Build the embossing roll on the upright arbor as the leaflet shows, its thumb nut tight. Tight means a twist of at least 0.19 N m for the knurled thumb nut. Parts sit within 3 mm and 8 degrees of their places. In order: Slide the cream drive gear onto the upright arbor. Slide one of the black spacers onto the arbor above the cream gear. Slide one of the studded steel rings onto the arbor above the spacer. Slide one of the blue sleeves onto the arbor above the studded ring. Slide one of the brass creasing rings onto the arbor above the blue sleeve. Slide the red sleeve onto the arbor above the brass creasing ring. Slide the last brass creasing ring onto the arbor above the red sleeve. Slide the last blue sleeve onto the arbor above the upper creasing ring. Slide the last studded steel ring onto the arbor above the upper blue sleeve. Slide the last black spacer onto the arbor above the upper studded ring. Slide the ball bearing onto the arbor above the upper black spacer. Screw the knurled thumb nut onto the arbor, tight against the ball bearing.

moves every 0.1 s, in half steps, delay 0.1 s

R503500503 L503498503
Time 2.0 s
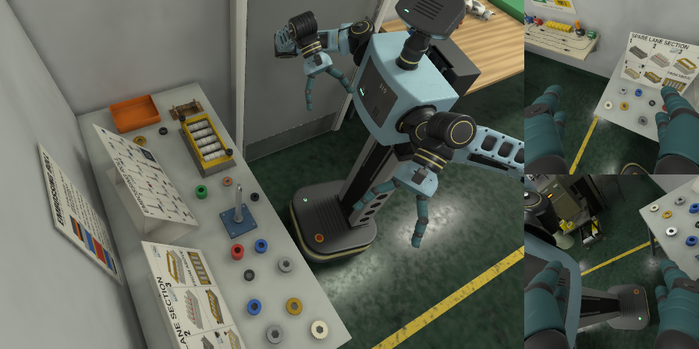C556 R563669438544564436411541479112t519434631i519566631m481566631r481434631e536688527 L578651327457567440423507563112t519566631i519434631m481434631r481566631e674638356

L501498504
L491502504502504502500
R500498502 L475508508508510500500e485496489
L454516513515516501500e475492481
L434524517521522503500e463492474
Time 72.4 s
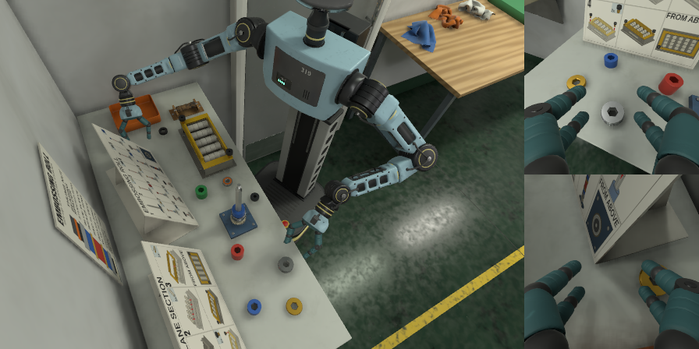C556 R387767468518579441404501471070t519457631i519543631m481543631r481457631e448706527 L548750349448556435422500563059t519538631i519462631m481463631r481537631e645707416

R458490487498534502500
R462500484500532502500
R467510483500528502500
R476516485500522502500
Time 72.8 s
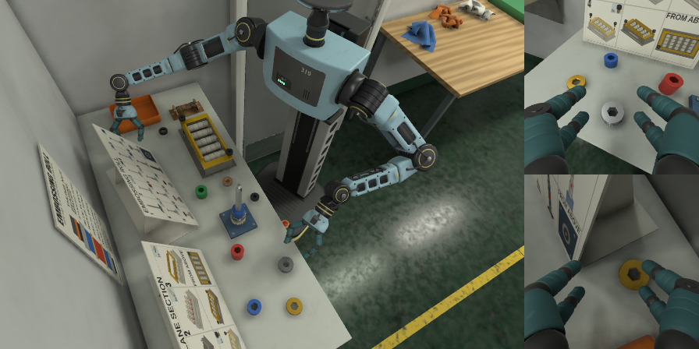C556 R380766466507579439401501490070t519457631i519543631m481543631r481457631e447706524 L548750349448556435422500563059t519538631i519462631m481463631r481537631e645707416

hold
hold
hold
R502498500
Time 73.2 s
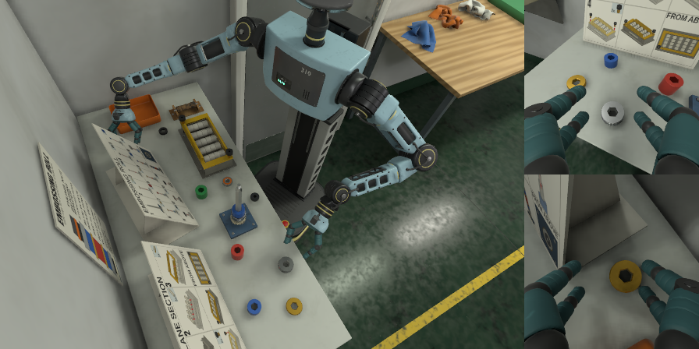C556 R378768464503579438400500495070t519457631i519543631m481543631r481457631e447706523 L548750349448556435422500563059t519538631i519462631m481463631r481537631e645707416

hold
hold
R491496496494510499500
R480492492490520500500
R473490488485528499500
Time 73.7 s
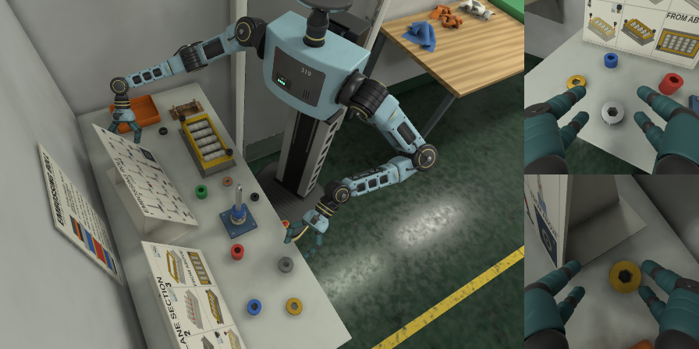C556 R377768464501578437400500499070t519457631i519543631m481543631r481457631e447707522 L548750349448556435422500563059t519538631i519462631m481463631r481537631e645707416

R476492487486530501500
R484498483486528501500
R492506481488522503500
R497506486492514502500
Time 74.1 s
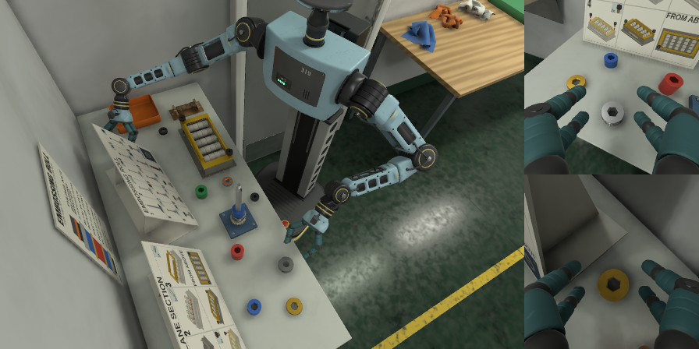C556 R373767461489572432401501516070t519457631i519543631m481543631r481457631e449709523 L548750349448556435422500563059t519538631i519462631m481463631r481537631e645707416

hold
hold
R502498502
hold
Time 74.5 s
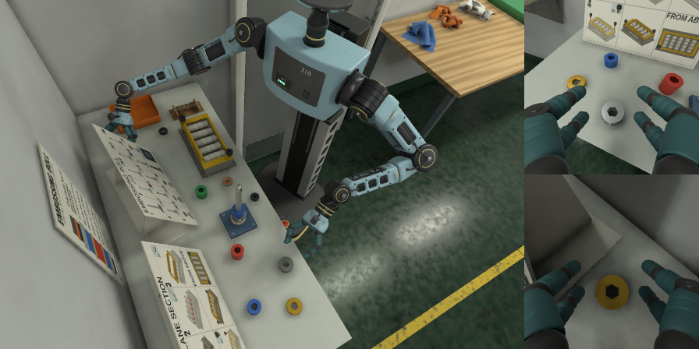C556 R372768459486570430402500520070t519457631i519543631m481543631r481457631e450710523 L548750349448556435422500563059t519538631i519462631m481463631r481537631e645707416

R502502502i500499500m500499500r500501500
R502516500t500505500i500492500m500492500r500508500
R502532498t500503500i500497500m500497500r500503500
R501540496502498502500t500507500i500490500m500490500r500510500
R501540496t500500499i500501500m500501500r500499500
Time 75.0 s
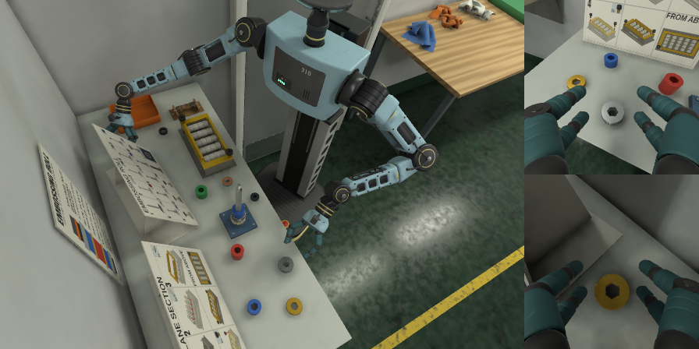C556 R372771459486570430402501520063t519460631i519539631m481539631r481461631e449710519 L548750349448556435422500563059t519538631i519462631m481463631r481537631e645707416

R502526498t500499500i500502500m500502500r500498500
hold
Rr500497500
Rm500502500
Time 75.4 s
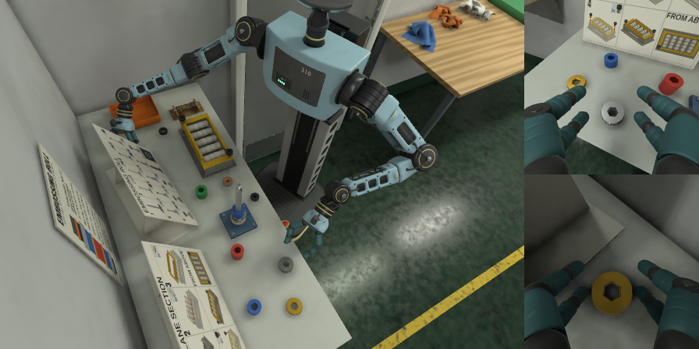C556 R372775459486571431402500519064t519460631i519539631m481539631r481462631e449710516 L548750349448556435422500563059t519538631i519462631m481463631r481537631e645707416

Rr500496500
Rt500506500i500494500m500494500r500504500
Rt500512500i500488500m500488500r500505500
hold
Rt500505500i500495500m500495500r500505500
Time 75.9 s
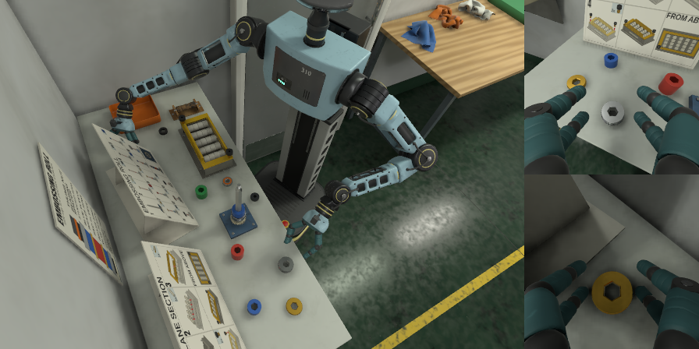C556 R372775459486571431402500519049t519467631i519533631m481535631r481463631e449710516 L548750349448556435422500563059t519538631i519462631m481463631r481537631e645707416

Rt500503500i500497500m500502500r500505500
Rt500503499i500496499m500495499
Rt500509498i500486497m500485497r500515498
Rt500515496i500478494m500474494r500525495
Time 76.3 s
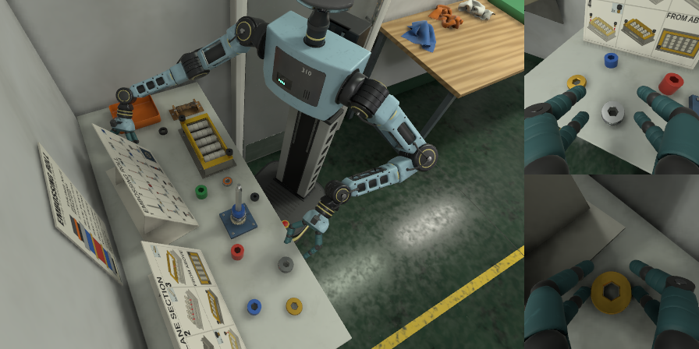C556 R372775459486571431402500519035t519474630i519525630m481532631r481465631e449710516 L548750349448556435422500563059t519538631i519462631m481463631r481537631e645707415

Rt500514496i500479493m500474493r500527494
Rt500493501i500510502m500497500r500507500
Rt500487503m500496500r500509500
Rt500488503i500517505r500510500
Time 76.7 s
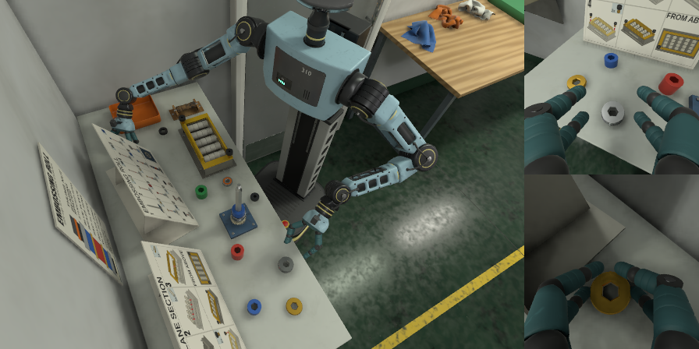C556 R372775459486571431402500519028t519476630i519520629m481532631r481465631e449710516 L548750349448556435422500563059t519538631i519462631m481463631r481537631e645707415

Rm500494500r500511500
Rm500492500r500512500
Rm500491500r500513499
Rm500490499r500514498
R500498502t500496500i500504500m500493499r500512498
R502478510
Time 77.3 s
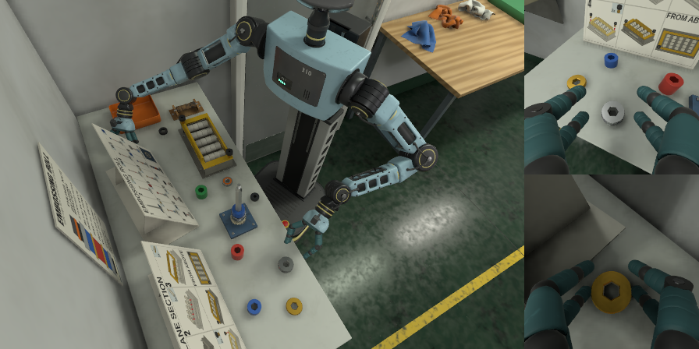C556 R372775459486571431402500519039t519472631i519528631m481533632r481466632e449710516 L548750349448556435422500563059t519538631i519462631m481463631r481537631e645707415

R505450521498502500500m500492499r500512498
R518422543m500491498r500512498
R535410556496500501500r500512498e527488617
R559410542m500490498e532480620
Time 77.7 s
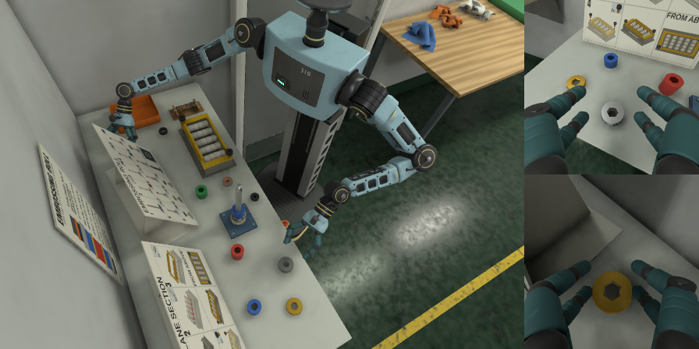C556 R373767463485571431402500521046t519468631i519531631m481534632r481467632e452710531 L548750349448556436422500563059t519538631i519462631m481463631r481537631e645707416

R579416515498496500500m500489498
R597426478498494498500r500512497
R604434454498492498500m500488498
R609440438m500487498
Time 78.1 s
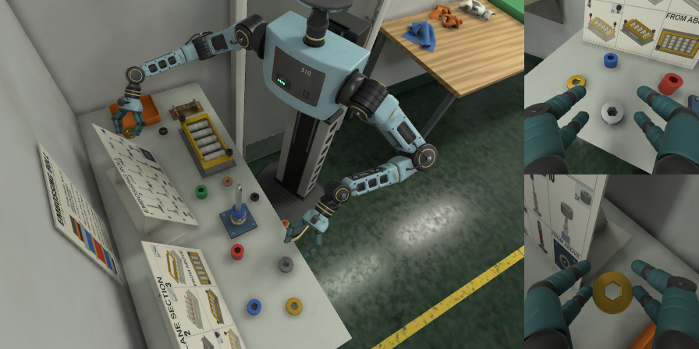C556 R387753465486570430402499519047t519468631i519531631m481535631r481468631e458706548 L548750349448556435422500563059t519538631i519462631m481463631r481537631e645707415

R608442432500494498500
R607446430500494498500m500486497
R606448426500494498500
R606450424500494500500m500485497
